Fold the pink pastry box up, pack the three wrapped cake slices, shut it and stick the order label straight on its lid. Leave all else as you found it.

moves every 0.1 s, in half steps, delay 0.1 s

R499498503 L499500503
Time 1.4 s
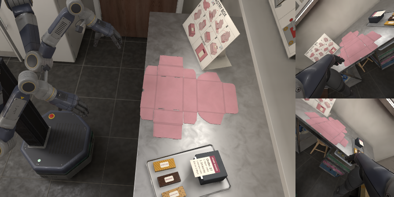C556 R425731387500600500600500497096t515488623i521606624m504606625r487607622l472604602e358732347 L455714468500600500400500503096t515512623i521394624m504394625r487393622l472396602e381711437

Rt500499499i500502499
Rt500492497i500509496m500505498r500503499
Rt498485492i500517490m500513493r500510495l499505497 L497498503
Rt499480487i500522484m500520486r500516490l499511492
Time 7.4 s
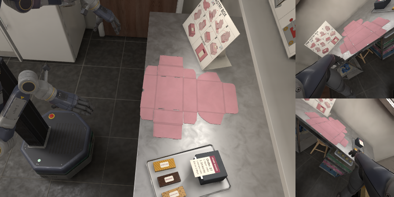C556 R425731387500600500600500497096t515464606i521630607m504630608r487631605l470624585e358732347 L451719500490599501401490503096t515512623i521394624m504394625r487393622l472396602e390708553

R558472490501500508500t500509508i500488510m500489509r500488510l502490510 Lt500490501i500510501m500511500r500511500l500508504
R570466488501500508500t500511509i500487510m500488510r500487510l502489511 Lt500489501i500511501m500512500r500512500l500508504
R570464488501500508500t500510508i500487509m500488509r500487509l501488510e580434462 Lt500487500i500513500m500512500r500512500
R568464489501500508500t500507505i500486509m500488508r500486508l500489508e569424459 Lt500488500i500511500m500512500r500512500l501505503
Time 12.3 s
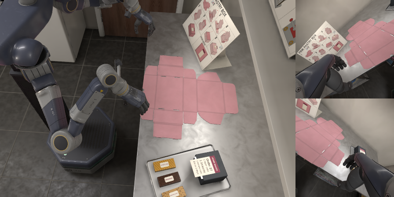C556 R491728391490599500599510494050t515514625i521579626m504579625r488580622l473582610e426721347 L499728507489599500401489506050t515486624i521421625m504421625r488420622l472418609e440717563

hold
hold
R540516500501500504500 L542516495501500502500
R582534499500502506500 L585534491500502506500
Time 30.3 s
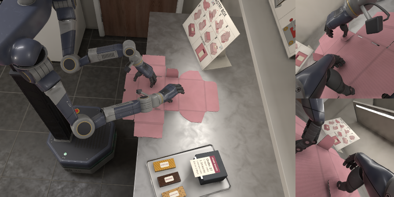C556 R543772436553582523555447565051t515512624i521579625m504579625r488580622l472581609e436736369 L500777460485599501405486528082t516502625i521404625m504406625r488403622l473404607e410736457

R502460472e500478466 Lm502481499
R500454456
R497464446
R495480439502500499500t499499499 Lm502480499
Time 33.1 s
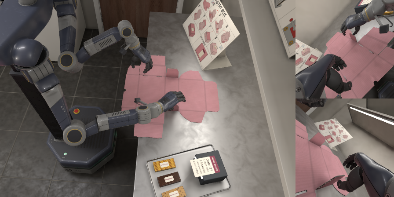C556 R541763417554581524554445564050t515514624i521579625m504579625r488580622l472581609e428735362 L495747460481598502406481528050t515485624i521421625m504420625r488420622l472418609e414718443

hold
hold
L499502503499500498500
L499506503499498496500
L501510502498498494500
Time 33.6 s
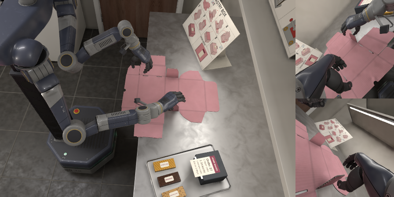C556 R541763417554581524554445564050t515514624i521579625m504579625r488580622l472581609e428736362 L495747460481598501406482528050t515486624i521421625m504420625r488420622l472418609e414718443

L503514503498498492500e491522511
L506516504497496490500e488530516
L506520506496496489500e485532519
L509522508495496485500e480534523
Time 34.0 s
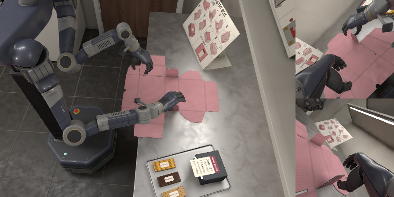C556 R541764417554581524554445564050t515514624i521579625m504579625r488580622l472581609e428736362 L496750461487599500404487526050t515486624i521421625m504420625r488420622l472418609e411722446

L511526509494496483500e478538528
L514526512494494481500e477542533
L516524518493492479500e475546540
L518522524493492477500e473546547
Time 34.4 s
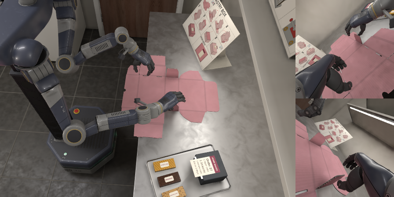C556 R541764417554581524554445564050t515514624i521579625m504579625r488580622l472581609e428736362 L499756462499600496403500523050t515486624i521421625m504420625r488420622l472418609e406731452

L522516529491490473500e473548553
L526508536490490470500e475548560
L528498541488490468500e477548566
L530484547486488464500e480544574
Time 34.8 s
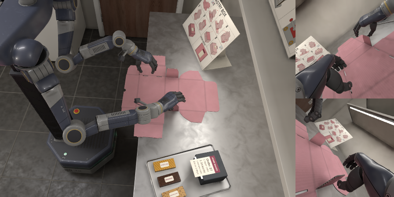C556 R541763417554581524554445564050t515514624i521579625m504579625r488580622l472581609e428736362 L507759469523597489404524515050t515486624i521421625m504420625r488420622l472418609e399744467

L532468553485488461500e484542581
L533450557483490459500e490538585
L532434559480490458500e496534592
L528424554478494459500e500528597
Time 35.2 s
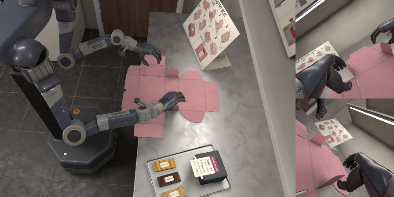C556 R541763417554581524554445564050t515514624i521579625m504579625r488580622l472581609e428736362 L514752478547586482413549504050t515486624i521421625m504420625r488420622l472418609e396750481

L520434538478502465500e507522599
L516468510477512482500e513516601
L508520474477524505500e525510603
L503564451481532527500e537502602
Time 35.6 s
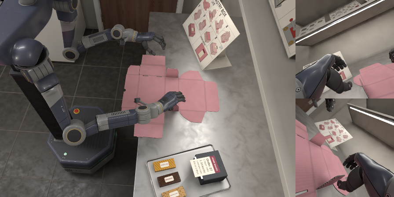C556 R541764418554581524554445564050t515514624i521579625m504579625r488580622l472581609e428736362 L520739485565569468426567495050t515486624i521421625m504420625r488420622l472418609e398755502

L500580441486534540500e553494594
L499572444487532544500e567484585
R498498501 L501556451489530544500e579478575
L506534454490526541500e589472562
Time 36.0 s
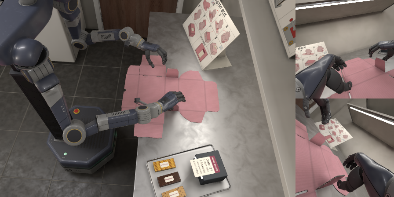C556 R541763418554581524554445564050t515514624i521579625m504579625r488580622l472581609e428736362 L520754472535577446411545508050t515486624i521421625m504420625r488420622l472418609e409754523

L509512451493524538500e596466545
L510500453500526532500e598460530
L510492459512532519500e596456517
L505490469528542503500e592452506
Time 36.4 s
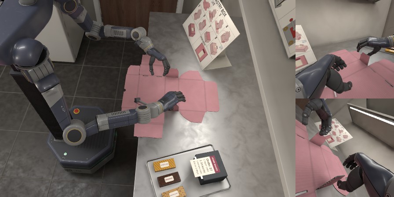C556 R541763418554581524554445564050t515514624i521579625m504579625r488580622l472581609e428736362 L521759460496580440406517529050t515486624i521421625m504420625r488420622l472418609e435744534

L501490479539554490500e585452496
L501490489538556481500e572456489
L498486494534554481500e559460487
L497482497530552482500e552462485
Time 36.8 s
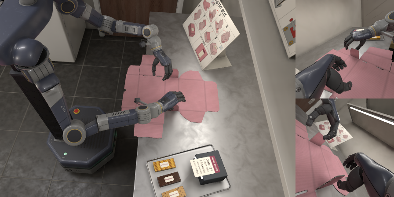C556 R541764417554581524554445564050t515514624i521579625m504579625r488580622l472581609e428736362 L521758457485594469426510566050t515486624i521421625m504420625r488420622l472418609e451735532

L499478496526548483500e547464483
L499476496520546485500e540466481
L499476496517542486500e534468481
L498476494515536487500e530470482
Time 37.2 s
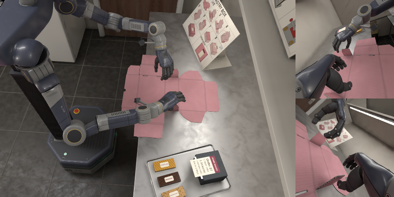C556 R541763417554581524554445564050t515514624i521579625m504579625r488580622l472581609e428736362 L521754457489599489452504588050t515486624i521421625m504420625r488420622l472418609e458729530

L498476494511532488500e526474483
L496478495508528491500e522478484
L496482495506524494500e518480486
L499486496504518494500e515484489
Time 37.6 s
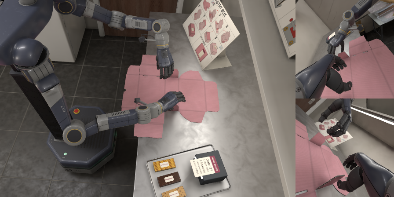C556 R541763417554581524554445564050t515514624i521579625m504579625r488580622l472581609e428736362 L522749456496600500477499597050t515486624i521421625m504420625r488420622l472418609e463724526

L497488497503512497500e510490491
hold
L498498501502502499500
hold
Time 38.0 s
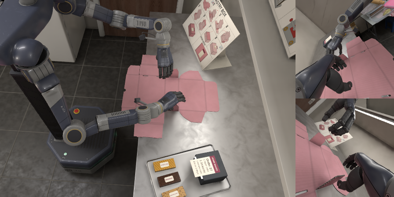C556 R541763417554581524554445564050t515514624i521579625m504579625r488580622l472581609e428736362 L522747455499600503486497599050t515486624i521421625m504420625r488420622l472418609e465721525

hold
hold
Re500510513
Re495524529
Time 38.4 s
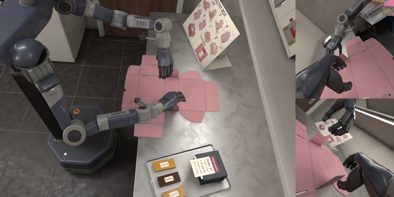C556 R541763417554581524554445564050t515514624i521579625m504579625r488580622l472581609e428736362 L522747455499600504487496599050t515486624i521421625m504420625r488420622l472418609e466721524

Re494530540
Re494528542
Re497524543
R498498501e499522542
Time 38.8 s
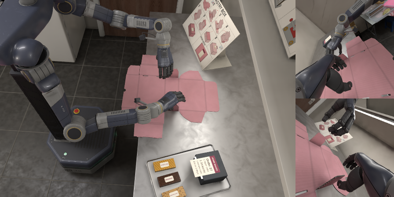C556 R541763418554581524554445564050t515514624i521579625m504579625r488580622l472581609e426741369 L522747455499600504487496599050t515486624i521421625m504420625r488420622l472418609e466721524

Re500518540
Re500516540
Re502514539
Re504512539 L496498501
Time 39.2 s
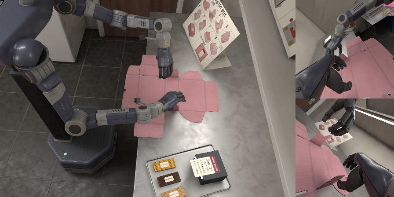C556 R541763418554581524554445564050t515514624i521579625m504579625r488580622l472581609e425746378 L522747455499600504487496599050t515486624i521421625m504420625r488420622l472418609e466721524

Re504510539
Re505508536
Re505506534
Re507504534
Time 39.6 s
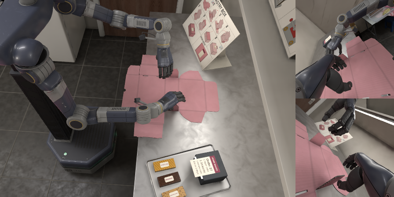C556 R541763418554581524554445564050t515514624i521579625m504579625r488580622l472581609e426749387 L522747455499600504487496599050t515486624i521421625m504420625r488420622l472418609e465721524

Re507504534
R497500499e507502534
R484480490498500501500e499504523
R458446474497502503500e485506507
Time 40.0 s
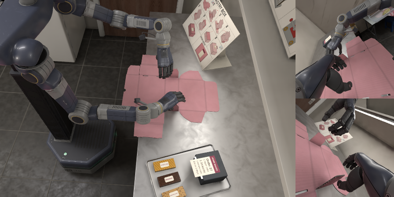C556 R541763417554581524554445564050t515514624i521579625m504579625r488580622l472581609e426750394 L522747455499600504487496599050t515486624i521421625m504420625r488420622l472418609e465721524

R430440478498504507500
R409468504501508508500
R398500531503510510500
R397514546506512511500
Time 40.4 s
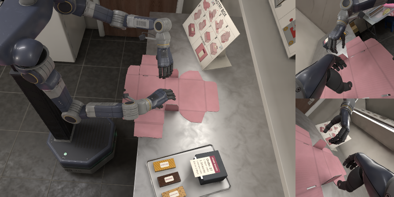C556 R522755416551584521560448561050t515514624i521579625m504579625r488580622l472581609e412754399 L522747455499600504487496599050t515486624i521421625m504420625r488420622l472418609e465721524

R396518550508512512500 L499518503
R396520550506510511500 L498550501
R400520547506512511500 L498574501
R400520547506512511500 L498580501499500498500
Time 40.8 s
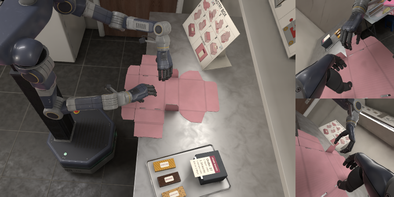C556 R502759426546586520569451553050t515514624i521579625m504579625r488580622l472581609e394756403 L522754455499600504487496599050t515486624i521421625m504420625r488420622l472418609e464723524

R400520547506510511500 L497578499
R398520548506510511500 L498572501
R408534542506510506500 L498560501
R424558533510508499500 L497544499
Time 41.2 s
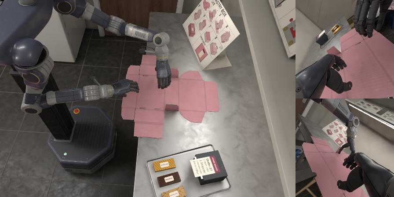C556 R478765437541589520577454544050t515514624i521579625m504579625r488580622l472581609e362747407 L522772455499600503487497599050t515486624i521421625m504420625r488420622l472418609e459731522

R456574518510504493500 L499532498
R495576504508502487500 L500528500
R523564493506502487500 L500528500e498502501
R535532491504502492500 L499528498
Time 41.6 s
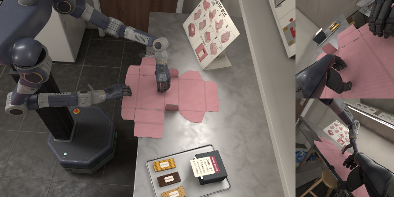C556 R474779440548584525575446539050t515514624i521579625m504579625r488580622l472581609e355743400 L522778455500600503486497599050t515486624i521421625m504421625r488420622l472418609e458732521

R532496496501504497500 L497532503
R519468500499502503500 L497534505i500496501
R511450501497502505500 Li500495501
R519444500496504508500t500502500 Li500494501m499496501
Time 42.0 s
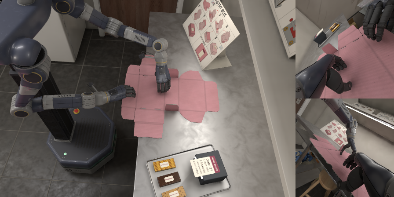C556 R479777439549584525575445538052t515512624i521579625m504579625r488580622l472581609e360746400 L522779454501600501486499599047t515486624i521424624m504423624r488420622l472418609e458732521

R529446499496508508500t500504500 Li499493502
R539452496496512508500 Lm499495502
R546460494499514509500t499507500 Li499492502
R553468494499516509500t499508500 Li499491502m500495502
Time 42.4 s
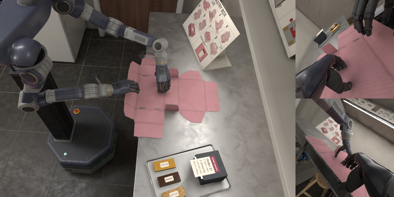C556 R485766438546587519580450533055t516509624i521579625m504579625r488580622l472581609e365748408 L522779454501600500487500599047t515485624i521424625m504422625r488420622l472418609e458732521

R557476494496518508500t499509500
R561488493496518508500t499510499 Li499490501m500495501
R564498490499518509500t499511499 Lt500501501m500495501
R562510491498518507500t499510499 Lt500502501i499489501
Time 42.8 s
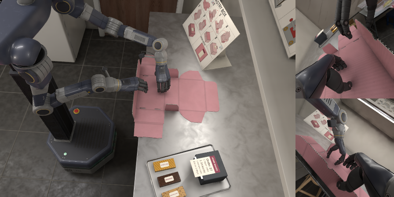C556 R496762437542590511587456523052t516512624i521579625m504579625r488580622l472581609e380754407 L522779455501600500487501599048t515485624i521423625m504421625r488420622l472418609e457732522

R561520493497516505500t498509499
R555530495
R545532496 Li499488500
R527522498t498507500 Lt500503500
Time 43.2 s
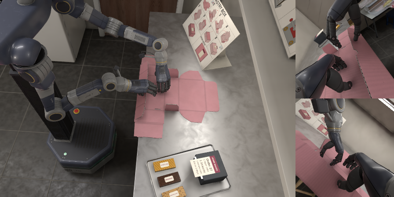C556 R507766435540591506590459515049t515515624i521579625m504579625r488580622l472581609e394756401 L522778455501600500487500599048t515484625i521423626m504420625r488420622l472418609e458732521

Li499487500
hold
Lt499505500
R504508499t499501500i500506500m500506500r500506500l500506500 Li500487500m501498501
R485494499502498499500t499491501i500514500m500514500r500514500l500513498
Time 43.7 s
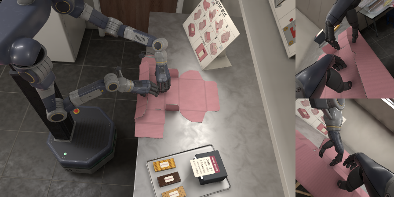C556 R509766435540591506590459515049t515515624i521579625m504579625r488580622l472582609e397756400 L522779455501600500486500599048t515484625i521422625m504419625r488420622l472418609e458732521

R466482500502496499500t499485500i500516500m500516500r500516500l500514497 Lt499506500
R457482503500490500500t499482500 Li500486501
R459488505500488506500t500486499 Lm500498502
R476500504499494523500t500491499
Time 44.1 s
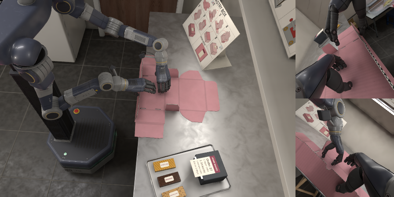C556 R501762435539592508590460519082t514499625i521595625m504595625r487596622l472596606e390756403 L522779455501600500486500599051t515487624i521422625m504420625r488420622l472418609e458732521

R492508502498498540500t501496499 Li500488500
R500512500496500547500t501502500 Lt500495500i500499500m500501500
R501512496494502548500t501504500 Lt501488499i500504499m500503499
R499512498496502547500 Lt501480498i500508499m500504499
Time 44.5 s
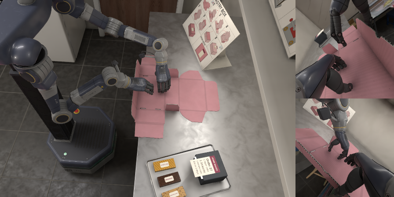C556 R497764436511599507597488520086t515494624i521596625m504596625r487597622l472597606e403756398 L522779455501600500486500599055t515490625i521422625m504420625r488420622l472418609e457732522

R497512499496502547500t500502500e598474473 Lt502476497i499509500m500505500
R498512501496502547500 Lt502479497i499507500
R498514501496502541500 Lt501489498i499504500m500502500
R499524503498500526500 Lt499510502i500498501m500499501r500504500l500503500
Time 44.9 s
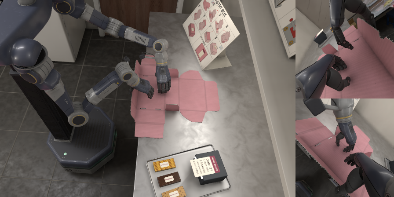C556 R495767435476597504596523518084t515497624i521596625m504596625r487597622l472597606e424750392 L522779453501600500487500599029t516470622i521427624m504425624r488420622l472418609e458732521

R498532501497500511500 Lt499517503i500493502m500494502r499500500l500501500
R500534500 Lt499516502i500492502m500493502r500499500l500499500
R503536501500500500500 Lt499517502i500491502r500498500l500498500
R502536499t500504501 Lt499516501i500491501m499494501l500499500
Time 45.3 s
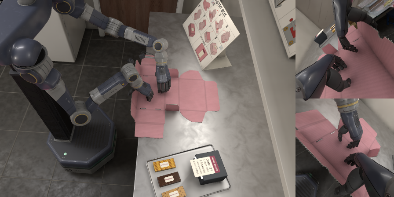C556 R494773436468595502593531518086t515494624i521596625m504596625r487597622l472597606e427749392 L522779454501600500486500599040t516478624i521424625m504423625r487420622l472418609e458732521

R502532499 L494518508t499514500m499494501
Rt500505501 L494474508t499513500i500491501
Rm500504501 L491426511505498503500t500502500m500497501
Ri500503500m500506501 L482398529502488499500t500495500i500501500m500502500
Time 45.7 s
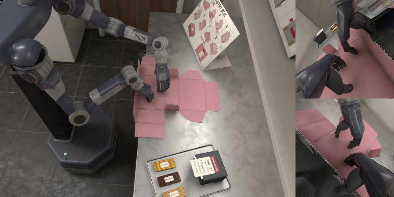C556 R496776436471596503594528518079t515498624i521593626m504591624r488594622l472597606e425750393 L521771456500600502486498599063t514493624i521415626m503417626r487420622l472418609e458731523

Rm499508502r500503500 L466406551500480500500t501493501i500505500m501503500e479502551
R493520498i500505500m499509502r500504499 L455420569501474502500t500495500m500504499
Ri500505499m499510501 L447436576494470502500t500497500i500503500
Ri500506499r500503499 L437460573479468499500
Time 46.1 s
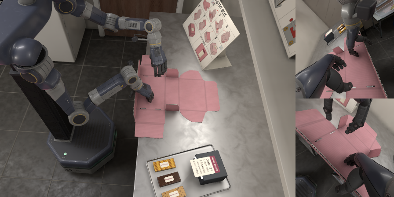C556 R496776436471596503594528518078t515499625i521593626m504591625r488597621l472597606e424750393 L512753470500600500467500594051t515486625i521420626m504420625r487420622l472418609e450735534

Rm499512501r500500501 L431480566463468497500
Rt500500501i500507499m499513501r500499501 L429492559453468496500
Rm499513501 L438498547455474496500
Ri500506498m499514500r500498500 L466500524474486498500
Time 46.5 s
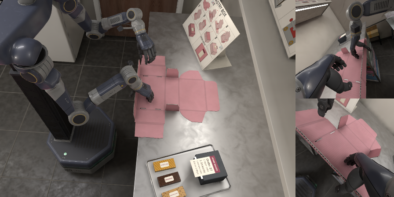C556 R495776436471596503594528518080t515498625i521595626m504592625r488599621l472597606e424750393 L499750481506596473449526582051t515486624i521420626m504421625r487420622l472418609e427748534

Rt500501500m499515501 L493500504494496500500
Rt500499500m499513501
Rt500502500i500497501m500501501r500493500l500495502
Rt500505501i500493502m500499501 L499502498
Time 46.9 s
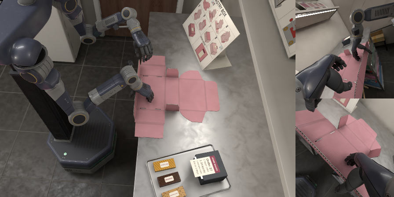C556 R496776436471596503594528518084t515497625i521600624m504591625r488595622l472596606e424750393 L497750483508594467446532578051t515486624i521420626m504421625r487420622l472418609e418752529

Rt500504501i500494502
Rt500503500m500499500r500497500l500497501
Rt500501500m500501500 L493502504494496500500
Rt500500499 L466506524476486497500
